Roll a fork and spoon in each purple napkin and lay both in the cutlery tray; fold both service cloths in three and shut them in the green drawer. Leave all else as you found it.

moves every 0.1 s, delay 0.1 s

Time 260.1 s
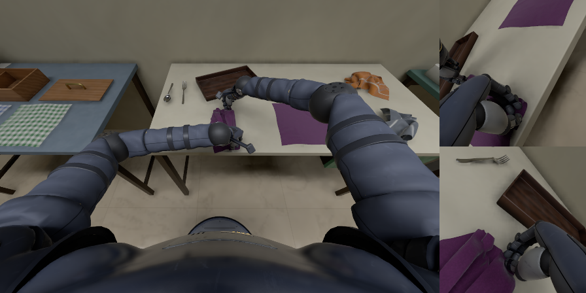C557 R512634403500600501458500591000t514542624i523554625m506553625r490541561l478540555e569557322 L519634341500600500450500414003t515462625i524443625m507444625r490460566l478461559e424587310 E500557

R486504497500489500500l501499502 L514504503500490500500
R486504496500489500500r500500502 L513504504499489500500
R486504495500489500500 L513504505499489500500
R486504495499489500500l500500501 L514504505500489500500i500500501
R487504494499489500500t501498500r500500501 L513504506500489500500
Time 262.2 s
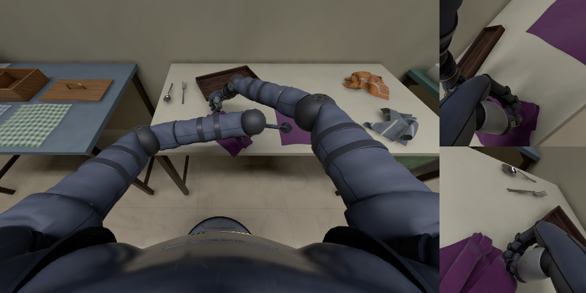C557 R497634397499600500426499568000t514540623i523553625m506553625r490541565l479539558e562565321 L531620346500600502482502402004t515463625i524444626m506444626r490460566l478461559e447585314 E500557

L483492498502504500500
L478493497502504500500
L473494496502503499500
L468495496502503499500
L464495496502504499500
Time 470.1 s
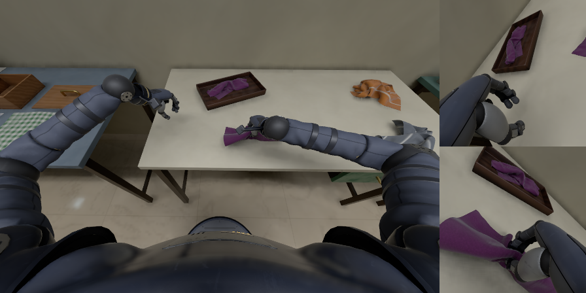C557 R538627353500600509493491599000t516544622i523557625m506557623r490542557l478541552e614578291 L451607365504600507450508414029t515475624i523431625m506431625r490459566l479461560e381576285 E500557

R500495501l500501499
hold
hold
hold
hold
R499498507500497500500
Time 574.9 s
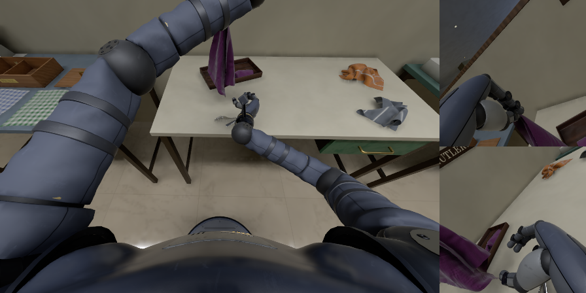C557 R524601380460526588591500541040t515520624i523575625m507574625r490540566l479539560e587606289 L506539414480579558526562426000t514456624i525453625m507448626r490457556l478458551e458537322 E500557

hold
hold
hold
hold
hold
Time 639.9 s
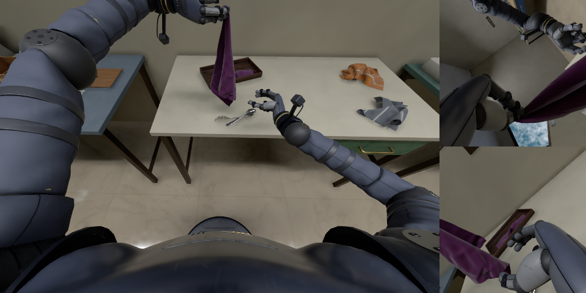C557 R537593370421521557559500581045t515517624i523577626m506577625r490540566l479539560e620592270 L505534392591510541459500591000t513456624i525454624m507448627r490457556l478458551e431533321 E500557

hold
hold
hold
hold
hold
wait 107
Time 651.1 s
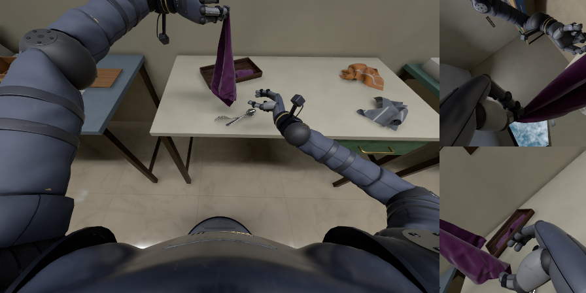C557 R537593370421521557559500581045t515517624i523577626m506577625r490540566l479539560e620592270 L505534392591510541459500591000t513456624i525454624m507448627r490457556l478458551e431533321 E500557

hold
hold
hold
hold
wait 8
R504499501500496500500 L499499495500502500500
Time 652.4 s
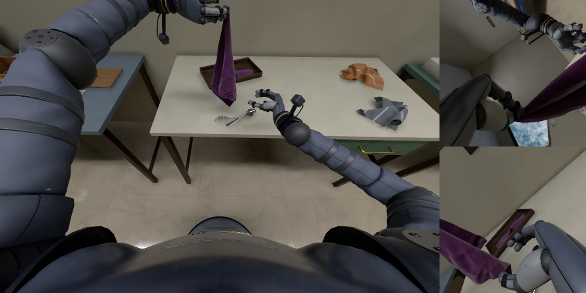C557 R537593370421521557559500581045t515517624i523577626m506577625r490540566l479539560e620592270 L505534392591510541459500591000t513456624i525454624m507448627r490457556l478458551e431533321 E500557

R508497501500493500500 L499499490500504500500
R510497501500493501500 L499500489500505500500
R510497500501493501500 L499500489500505500500
R510497501501492501500 L499500489500505500500
R509498501500492501500 L499499489501505500500
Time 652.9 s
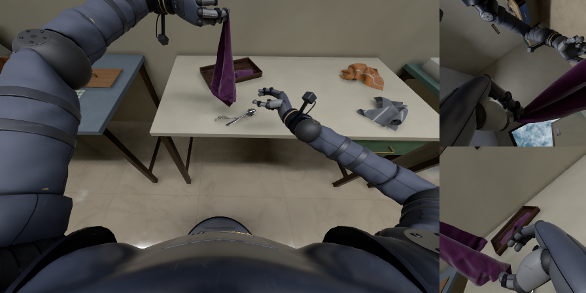C557 R541592370414520547548500588045t515517624i523577626m506577625r490540566l479539560e624586268 L504534387593510534466500594000t513456624i525454624m507448627r490457556l478458551e429533321 E500557

R508498501500492500500 L499500490500505500500
R507497501500493500500 L499500489500505500500
R506498501500493501500 L499500489500505500500
R505499501501493501500 L499499489500505500500
R504499501501492501500 L499500489500505500500
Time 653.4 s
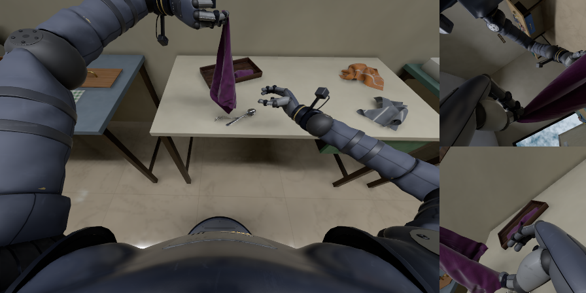C557 R545591370408518534535500594045t515517624i523577626m506577625r490540566l479539560e628579268 L504534381596510525475500597000t513456624i525454624m507448627r490457556l478458551e427532320 E500557

R502499500500492500500t500501500 L499500490500505500500
R501499500500493500500t500506500i500497500m500497500r500500499 L499500490500505500500
R501500501500494501500t500502500r499500500 L499500489500505500500
R500500501500493500500t501507499i500496499m500496499r500500499l500500499 L498500489500505500500
R500500500500493500500t500499500i500499500m500499500r500500501l500499500 L499500489500505500500
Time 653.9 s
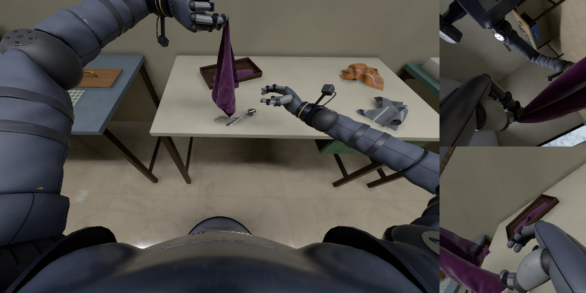C557 R546590370404517521522500598039t515520624i523574626m506574625r490540566l479539560e630572270 L503534374598510516483500599000t513456624i525454624m507448627r490457556l478458551e425532320 E500557

R501500500500494501500i500501500m500501500r500500501 L499500490500505500500
R500500500500493501500 L499500490500505500500
R499500500500493500500 L500500489500505500500
R500500500500494500500l500501500 L500500489500504500500
R500500499500493500500r500500499 L499500489500504500500
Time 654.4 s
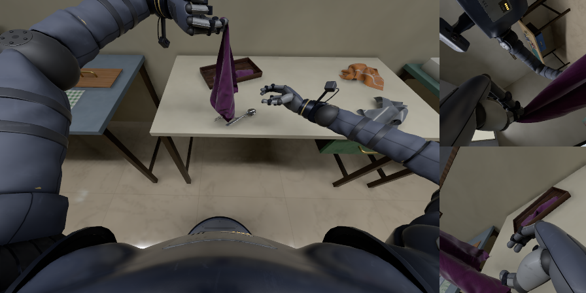C557 R546590370402516509509500600040t515520624i523574625m506575625r490540567l479538560e630568274 L503534368599510507493500600000t513456624i525454624m507448627r490457556l478458551e424532319 E500557

R499500499500493500500 L498499489500505500500
R499500499500493500500 L499499489500505500500
R499500499500493501500 L500500490500505500500e499496498
R499500499500494501500 L499500490500505500500
R499500498500494500500 L499500489500505500500
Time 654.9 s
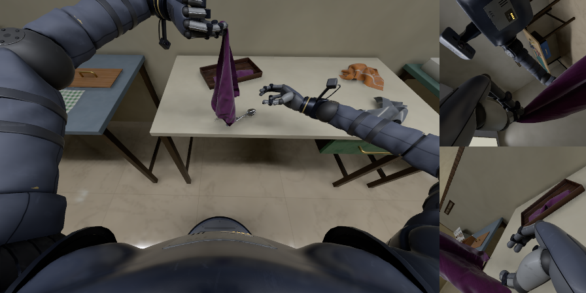C557 R545591369401515495495500600040t515520624i523575625m506575625r490540566l478539560e628566278 L503534362600510499501500600000t513456624i525454624m507448627r490457556l478458551e422532319 E500557

R498500498500493500500 L499500489500505500500
R497500499500493500500 L499500489500505500500
R497500499500493500500 L499500490500505500500
R498499498500493501500 L499499490500505500500
R497500498500494501500 L500499489500505500500
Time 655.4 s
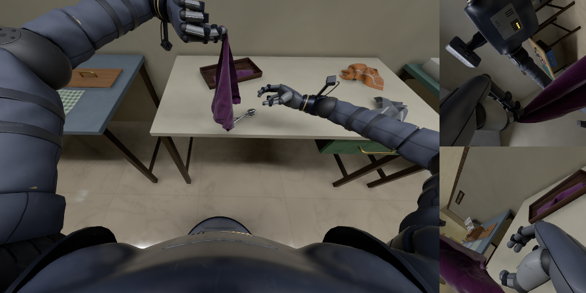C557 R544591368403515483482500598040t515520624i523575625m506575625r490540566l478539560e626565282 L502534356599510490510500599000t513456624i525454624m507448626r490457556l478458551e421531318 E500557

R497500498500494500500 L500500490500504500500
R498500499500496500500 L499500494
L499500498500501500500
hold
hold
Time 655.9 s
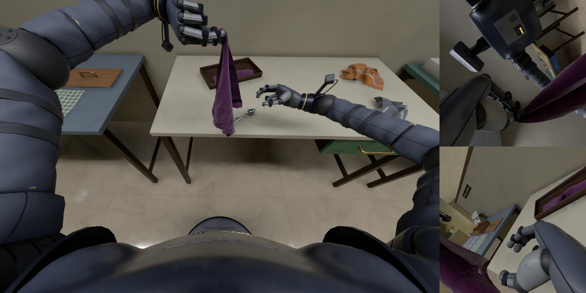C557 R543591367404514476475500597040t515520624i523575625m506575625r490540566l478539560e625565284 L502534353598510485515500599000t513456624i525454624m507448626r490457556l478458551e420531318 E500557

hold
hold
hold
hold
hold
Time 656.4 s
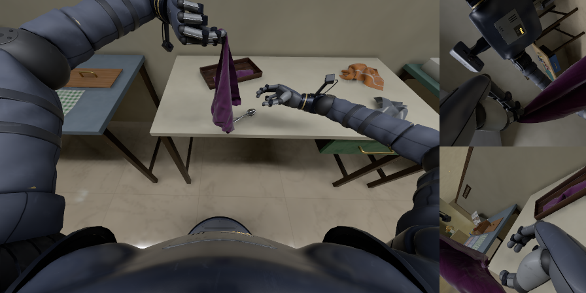C557 R543591367404514476475500597040t515520624i523575625m506575625r490540566l478539560e625565284 L502534353598510485515500599000t513456624i525454624m507448626r490457556l478458551e420531318 E500557

hold
hold
hold
hold
hold
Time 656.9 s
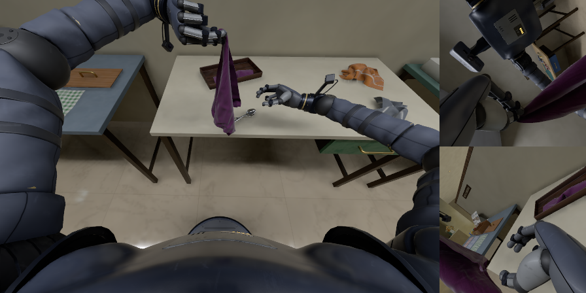C557 R543591367404514476476500597040t515520624i523575625m506575625r490540566l478539560e625565284 L502534353598510485515500599000t513456624i525454624m507448626r490457556l478458551e420531318 E500557

hold
hold
hold
hold
hold
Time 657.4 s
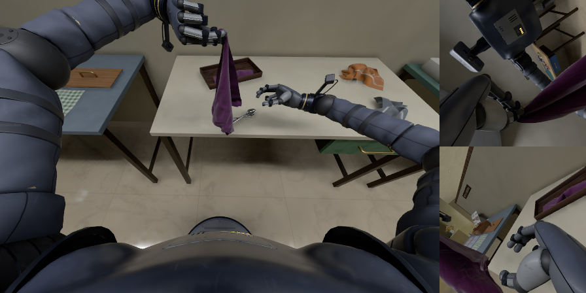C557 R543591367404514476476500597040t515520624i523575625m506575625r490540566l478539560e625565284 L502534353598510485515500599000t513456624i525454624m507448626r490457556l478458551e420531318 E500557

hold
hold
hold
hold
hold
hold
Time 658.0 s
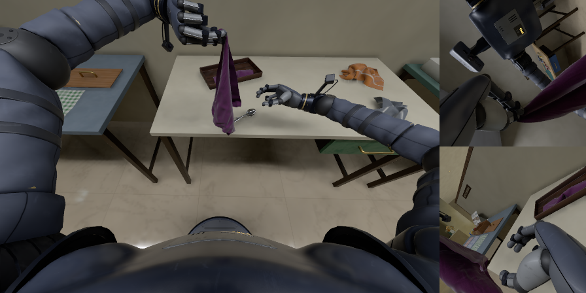C557 R543591367404514476476500597040t515520624i523575625m506575625r490540566l478539560e625565284 L502534353598510485515500599000t513456624i525454624m507448627r490457556l478458551e420531318 E500557

hold
hold
hold
hold
hold
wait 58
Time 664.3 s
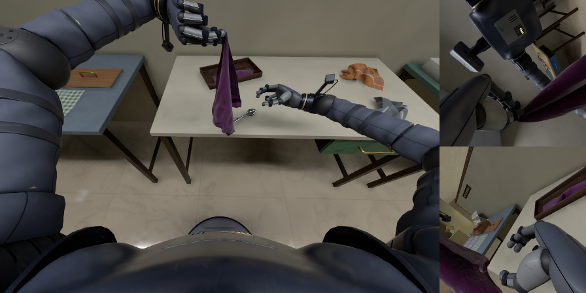C557 R543591367404514476475500597040t515520624i523575625m506575625r490540566l478539560e625565284 L502534353598510485515500599000t513456624i525454624m507448627r490457556l478458551e420531318 E500557

hold
hold
hold
hold
hold
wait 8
